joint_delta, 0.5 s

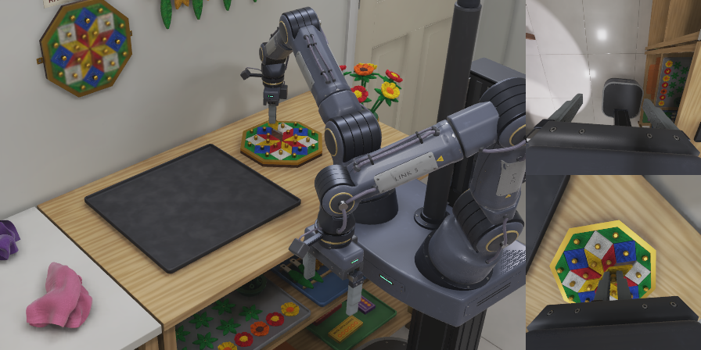R joints 106 41 -2 65 9 55 -68, -96 -729 85, 0 0 -100, -68 -73 0, 11. L joints -16 20 3 102 -22 66 29, 422 140 280, 0 0 -100, 0 -100 0, 110. Torso joints 532. Base. Camera 1109 868 1189, -49 -67 -55, -81 59 0

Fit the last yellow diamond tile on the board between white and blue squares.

R521537504471504492470496
